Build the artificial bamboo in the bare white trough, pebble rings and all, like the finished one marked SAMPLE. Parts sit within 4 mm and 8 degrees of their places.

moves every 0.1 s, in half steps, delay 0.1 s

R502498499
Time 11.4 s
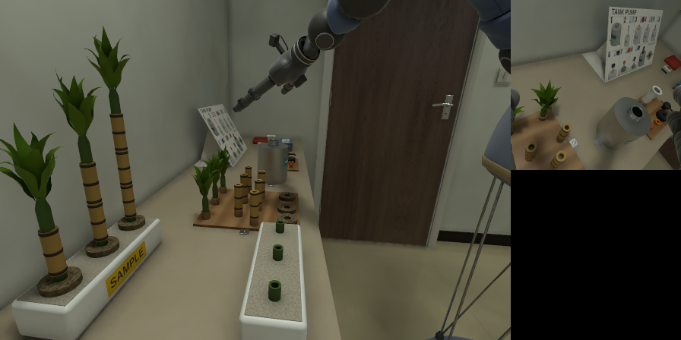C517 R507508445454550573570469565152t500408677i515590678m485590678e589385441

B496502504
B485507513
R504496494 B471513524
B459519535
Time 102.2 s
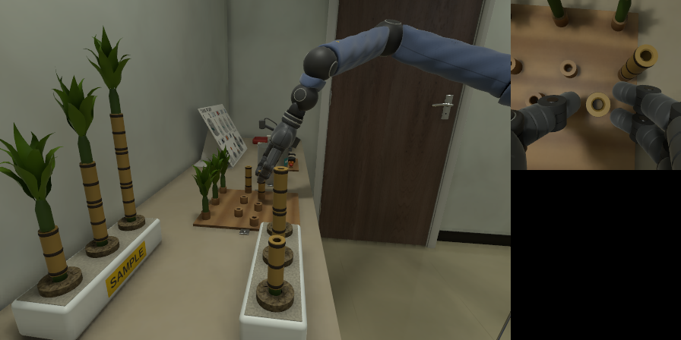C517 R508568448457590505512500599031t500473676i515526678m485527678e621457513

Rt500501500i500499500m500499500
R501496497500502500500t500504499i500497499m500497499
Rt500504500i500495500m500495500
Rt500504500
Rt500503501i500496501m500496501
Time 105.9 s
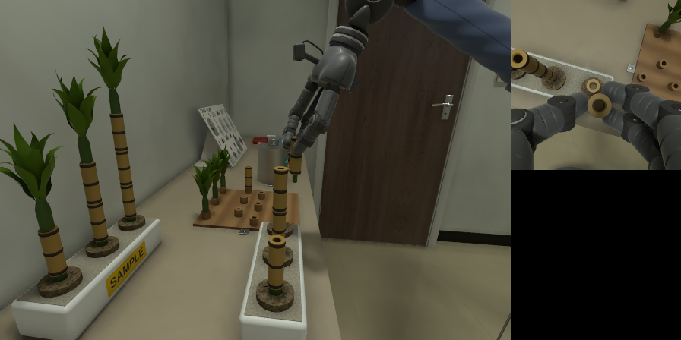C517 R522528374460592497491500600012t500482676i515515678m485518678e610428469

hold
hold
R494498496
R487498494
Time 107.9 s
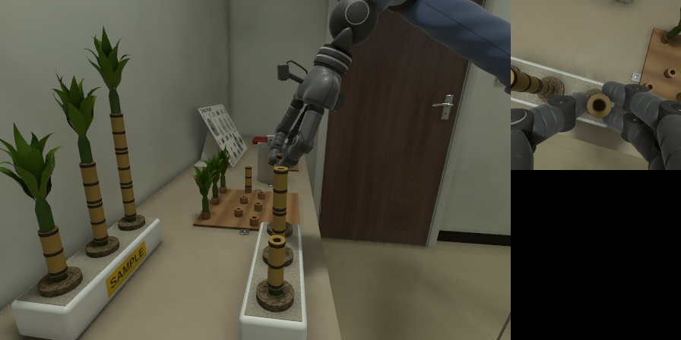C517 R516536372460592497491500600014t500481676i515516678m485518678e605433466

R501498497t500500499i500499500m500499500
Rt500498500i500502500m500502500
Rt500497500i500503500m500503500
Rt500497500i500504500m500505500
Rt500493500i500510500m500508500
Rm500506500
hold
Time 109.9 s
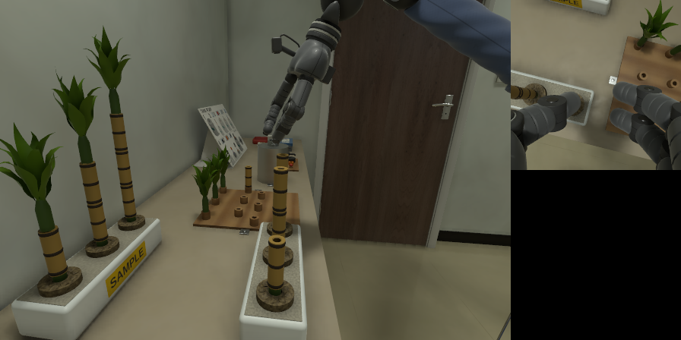C517 R512526390459591498495500600031t500473676i515527678m485526678e612430477

R479534599501508502500e514530561
R481538598501508502500
R482538600501510502500
R482536600501510502500
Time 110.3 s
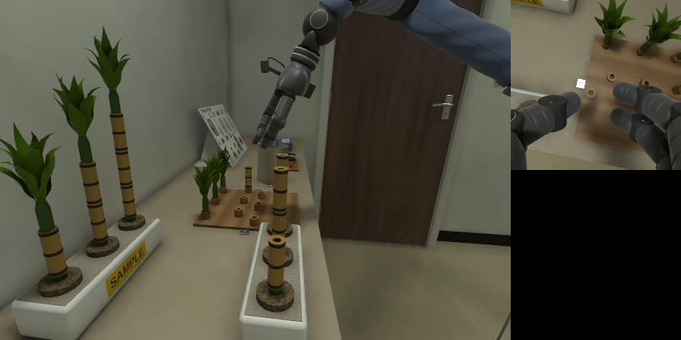C517 R508533409458591500500500600031t500473676i515527678m485526678e615434487

R482536600501510502500
R484536599501508502500e517534553
R484536599501508502500e519534553
R484536599501508502500e518536551
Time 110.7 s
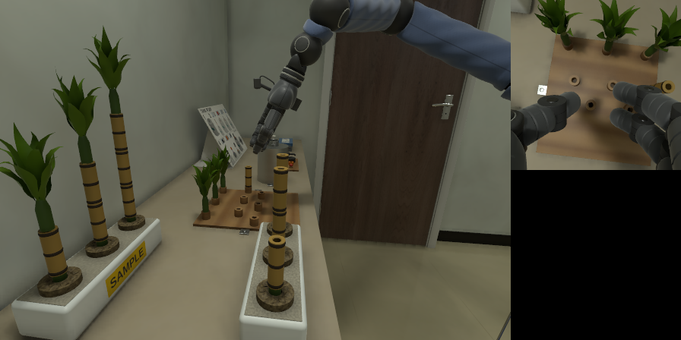C517 R503542433457590503507500600031t500473676i515527678m485526678e620443501

R483540597501508502500e517538547
R481548592501508502500e513540542
R478558586501508502500e504546537
R482568568501506502500e497548529
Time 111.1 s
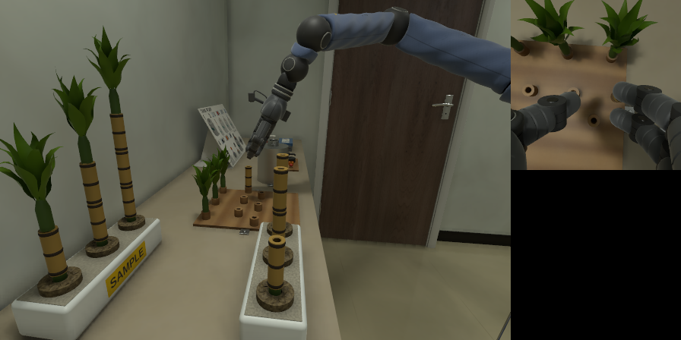C517 R499552453457590506513500599031t500473676i515527678m485526678e622450510

R487572544501506502500
R495564519
R500550504501502502500
R501528497
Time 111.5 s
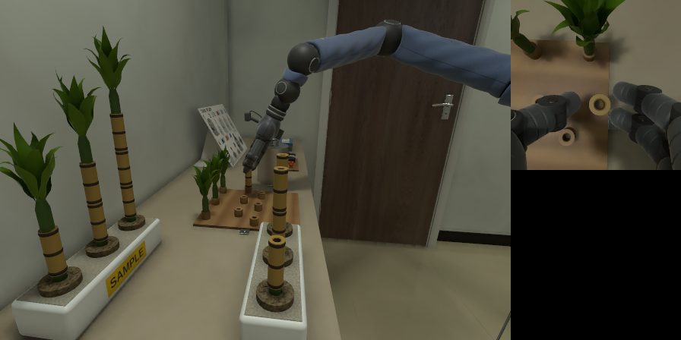C517 R496566460457590507516500599031t500473676i515527678m485526678e620458513

R503512497
R501500497
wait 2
R502496499t500501500i500499500m500499500
R503496501t500504499i500497499m500496499
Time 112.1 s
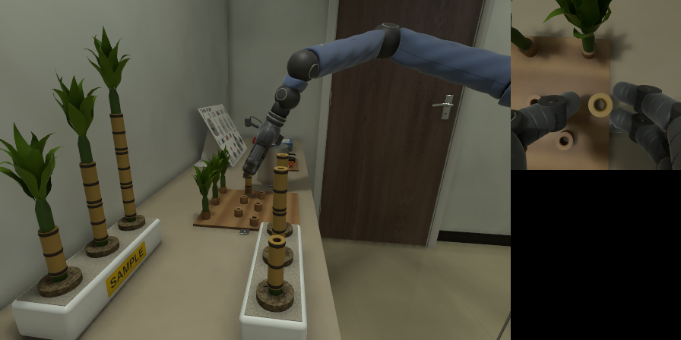C517 R497568460456590507516500599031t500473676i515527678m485526678e620459513

Rt500504500i500495500m500495500
Rt500504500m500495500
Rt500503501i500496501m500496501
Rt500504500i500496500m500495500
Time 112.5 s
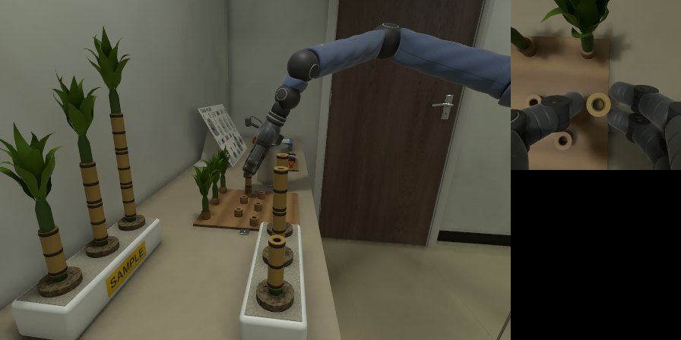C517 R497568460456590507516500599023t500477676i515522678m485522678e620459513

Rt500504500i500495500m500495500
Rt500505500i500495500m500494500
Rt500499500i500495500m500499500
Ri500495500
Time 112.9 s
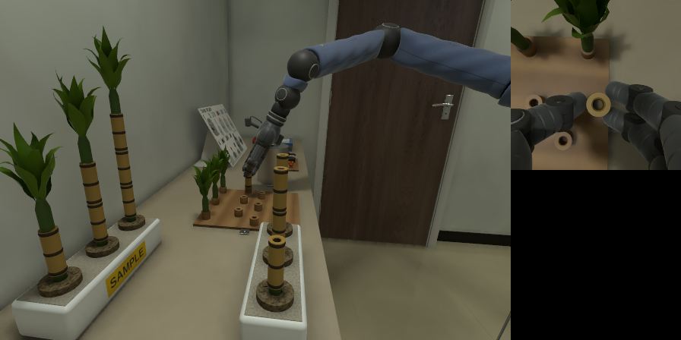C517 R497568460456590507516500599016t500480676i515518678m485518679e620459513

Ri500495500
Ri500495500
Rt500503499i500499499m500497499
Rt500507498i500498498m500495498
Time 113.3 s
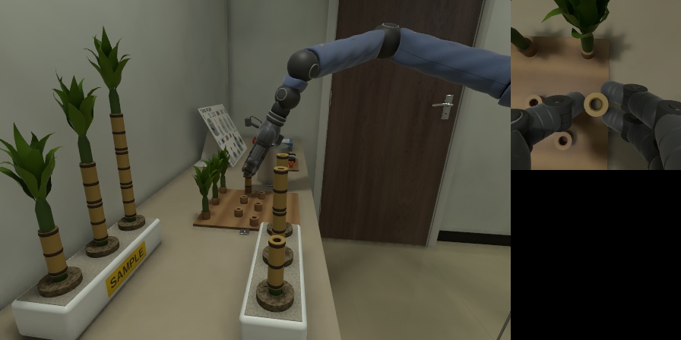C517 R497568460456590507516500599015t500478677i515513679m485518678e620459513

Rt500506499
R502494499t500505499i500497499
R502478499t500505498m500495498
R501456497t500506498i500496499
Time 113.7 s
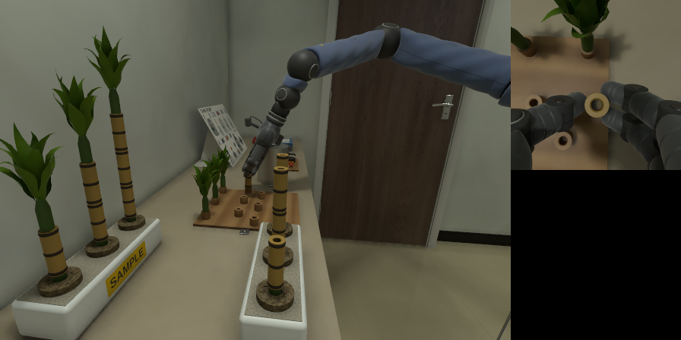C517 R497568460457590507516500599013t500480677i515514678m485517678e621459513

R503428492500498500500i500495498m500494498
R506412483500496500500e513460488
R513406458500496500500
R521414434502494499500
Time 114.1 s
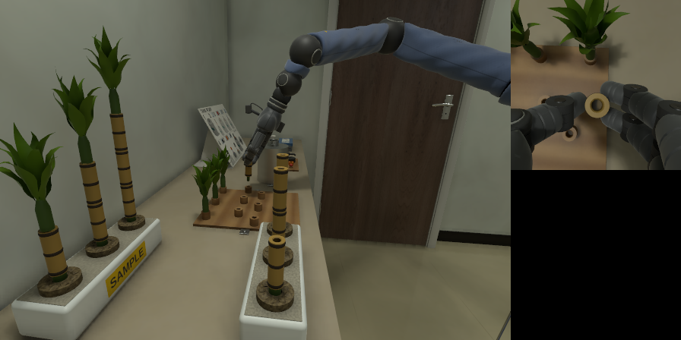C517 R497556459456590506515501599013t500480676i515514678m485517678e623453513

R525432412501492497500
R528444403501492497500t500508497i500495498m500493498
R530454398499492498500t500507498m500494499e486468458
R532454397499492498500t500506498i500496499e487466456
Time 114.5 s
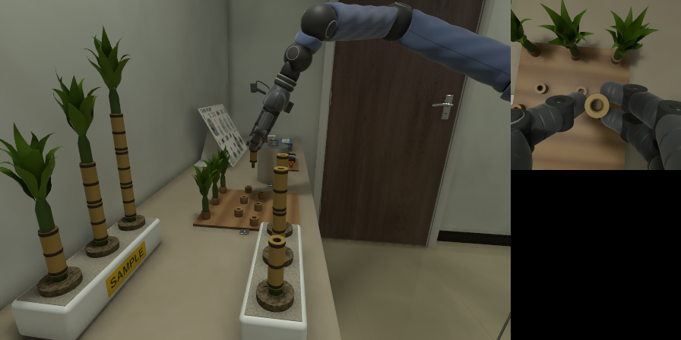C517 R503540440457590504509500600012t500480676i515513677m485516678e622442504

R532454397499490498500m500494498e487468456
R533452399499490498500
R533450399499490498500
R531450399501492497500
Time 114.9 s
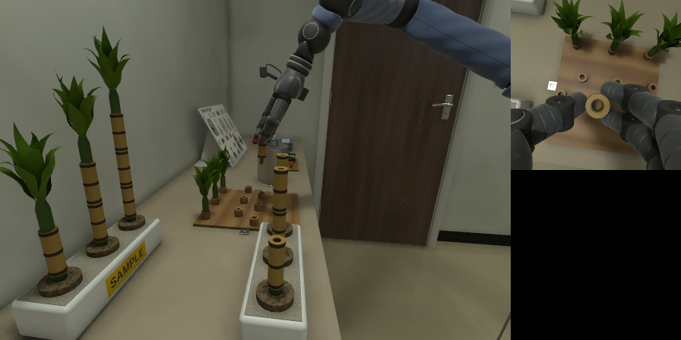C517 R509531419457590501502500600012t500480676i515514678m485516678e620434494

R529450400501492497500
R530448398499490498500
R531450399499490498500e491468445
R532452401499492498500e492466441
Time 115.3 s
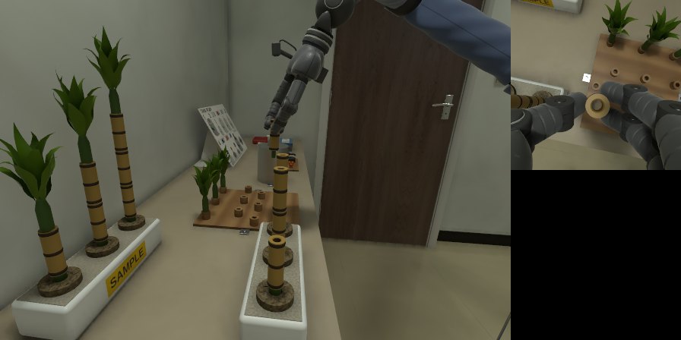C517 R515521398458591498496500600012t500480676i515514678m485516678e618427482

R531454404499494498500
R527456412499494498500
R521468429
R514476449
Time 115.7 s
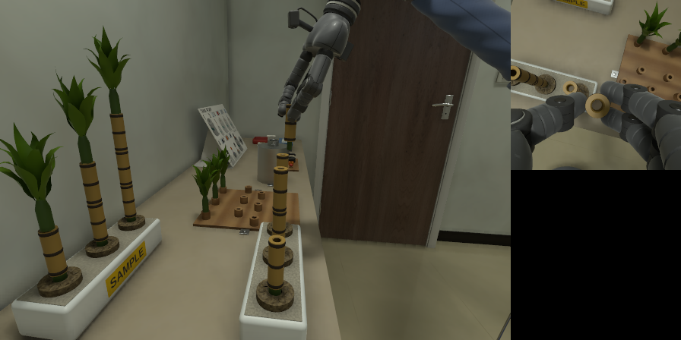C517 R521512379460591497491500600012t500480676i515514678m485516678e617421471

R509488473500498500500
hold
hold
hold
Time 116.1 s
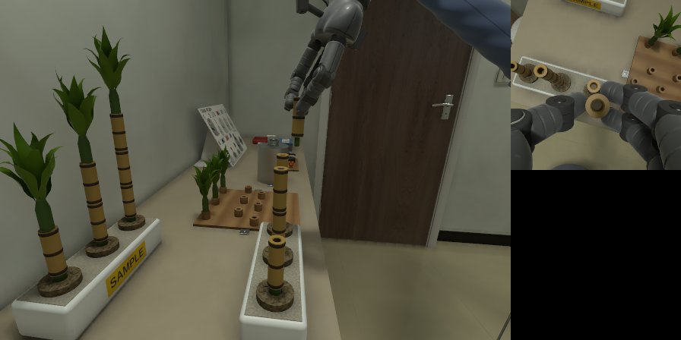C517 R522510374460591496490500600012t500480676i515514678m485516678e616420468

R496498495
R487498494
R477502492
R475504491502500499500
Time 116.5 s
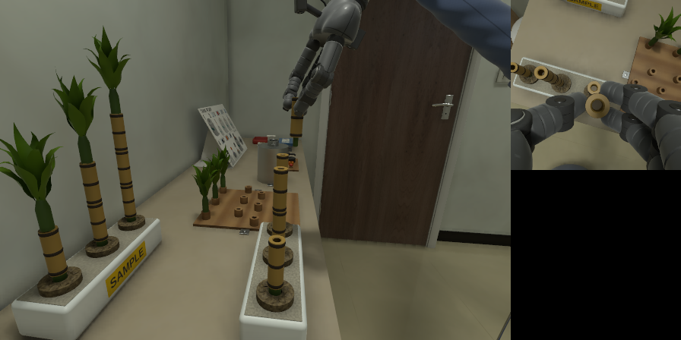C517 R521510374460591496490500600012t500480676i515514678m485516678e616420468

R477506492
R483506494
R490508497
R499508498
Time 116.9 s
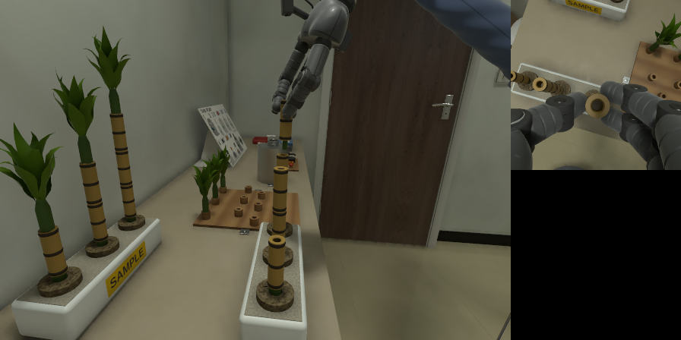C517 R516512373460592497490499600012t500480676i515514678m485516678e613422465

R501510497
R503512497
R501516497
R501518497
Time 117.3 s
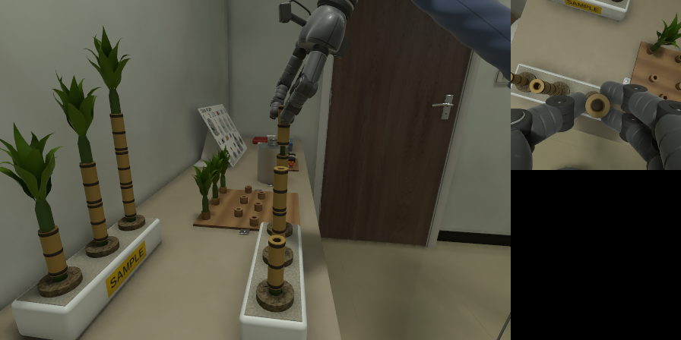C517 R516515373460592497490499600012t500480676i515514678m485516678e612423465

R501518497
R503514497e494506500
R503508497
hold
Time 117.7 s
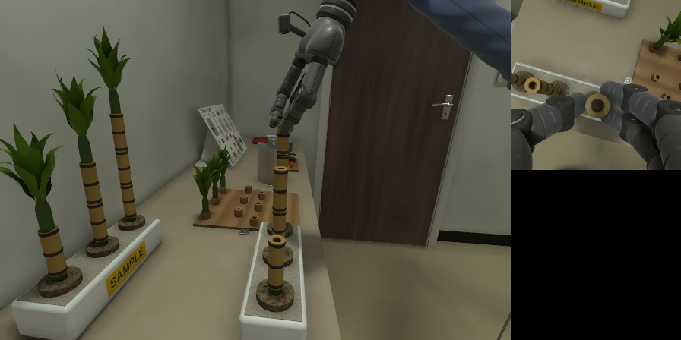C517 R515518373460592497490499600012t500480676i515514678m485516678e611424465

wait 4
Rt500503499i500498499m500497499
R502498499t500501500i500499500m500499500
Rt500498500i500502500m500502500
R501498497t500497500i500503500m500503500
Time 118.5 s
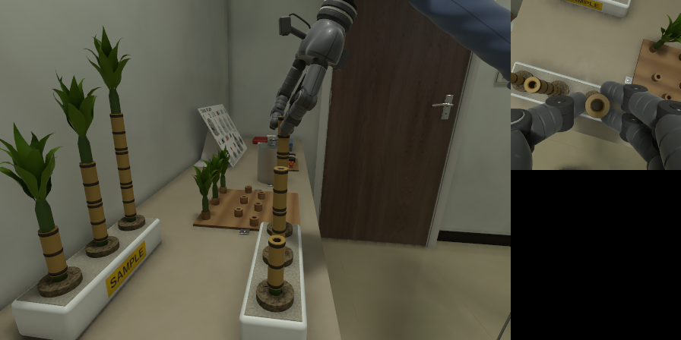C517 R516519373460592497490499600013t500480676i515514678m485517678e611424465

Rt500496500i500504500m500504500
Rt500492500i500511500m500509500
Rt500495500
hold
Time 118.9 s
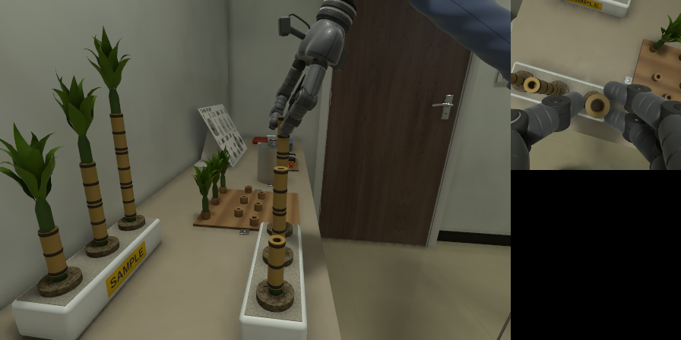C517 R515519373460592497490499600022t500475677i515519678m485521678e611424465

hold
hold
hold
R501496497
R501484497t500499500i500501500m500501500
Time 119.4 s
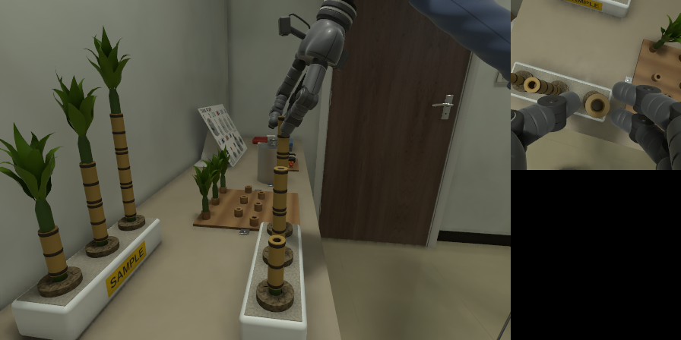C517 R515519373460592497490499600032t500472677i515526678m485527678e611424465

R502466499
R501448502501500502500i500501500
R499436509500502504500i500501500
R493442526501502508500
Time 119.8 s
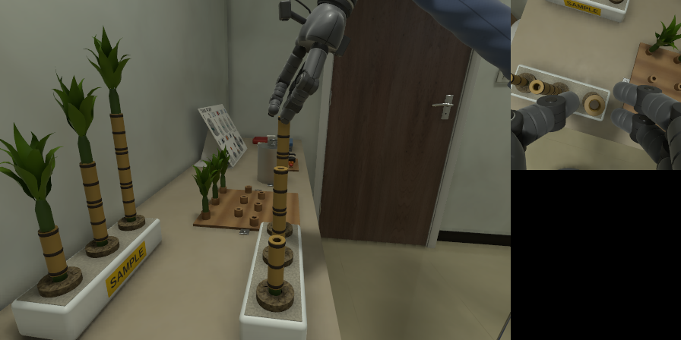C517 R515511373459591497490499600034t500471677i515527678m485528679e613422465

R483464550502504510500
R474496569501504513500
R470526581500504515500e513526566
R473548588500504517500e513534577
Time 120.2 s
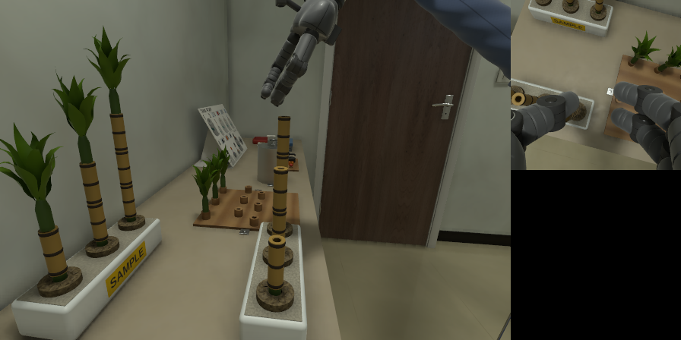C517 R511506385452588498493498600034t500471677i515527678m485528679e617420471

R480558590501506519500e512542579
R487566585500506522500e511548582
R493574580500506522500
R497576579501506523500
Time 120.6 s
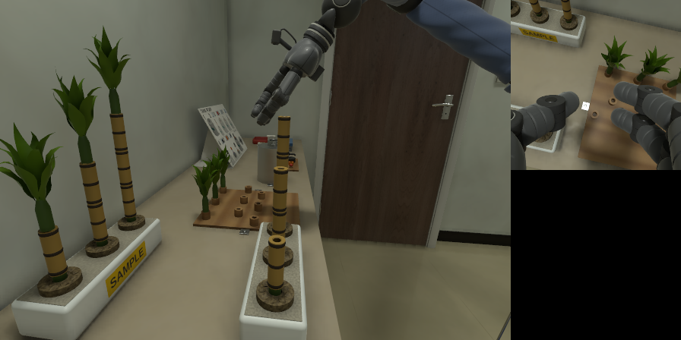C517 R506521406439580500498498600034t500471677i515528678m485528679e621430491

R499580578501508523500
R498582576501508523500
R497582574501506523500e509568565
R493582574501506523500e511570565
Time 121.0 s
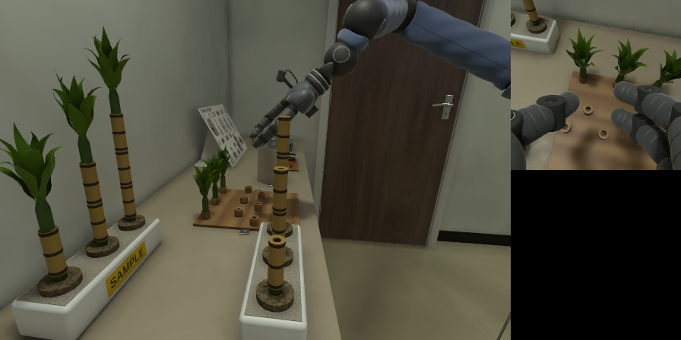C517 R505536420429570504503497600034t500471677i515528678m485528679e622440502

R488582574501506523500e510576563
R481580572500506522500e509580561
R477580572500506522500
R472580571500506522500
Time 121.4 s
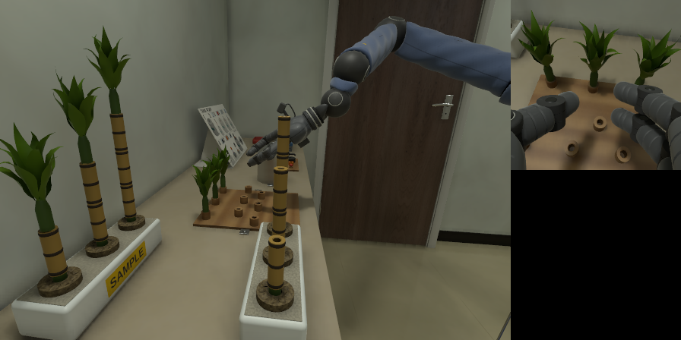C517 R500556438418557508508498600034t500471677i515528678m485528679e625458517

R467578569499506520500
R458574568501504519500e505582539
R447568566501504519500e500570526
R437554553500502515500e492572518
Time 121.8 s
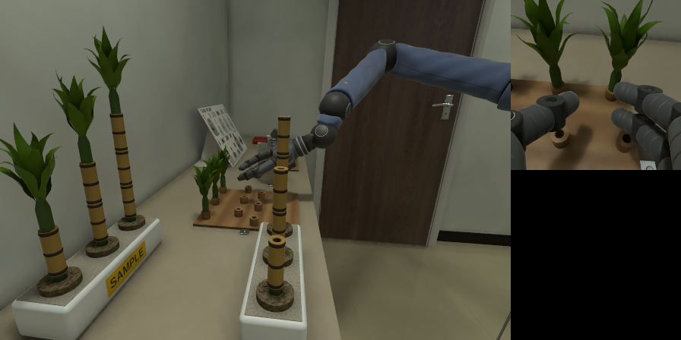C517 R491572453412546512513499599034t500471677i515528678m485528679e625474524

R431534538500502511500e488576513
R436512523e487556505
R448502510500500504500e482530492
R465492499
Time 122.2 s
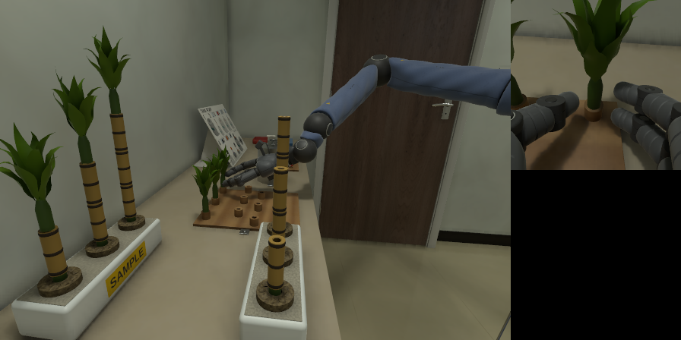C517 R480577459410542513514500599034t500471677i515528678m485528679e623483526

R486494497
hold
hold
hold
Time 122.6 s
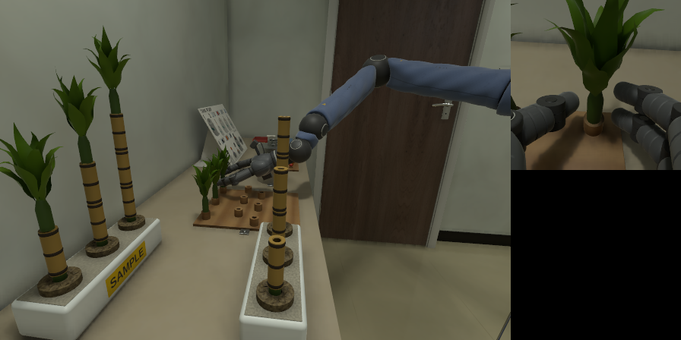C517 R476577460410541513514500599034t500471677i515528678m485528679e621484524

Rt500501500i500499500m500498500
R503496497t500504499i500496499m500495499
Rt500505500i500495500m500494500
Ri500495500m500494500
Rt500504500i500496500m500495500
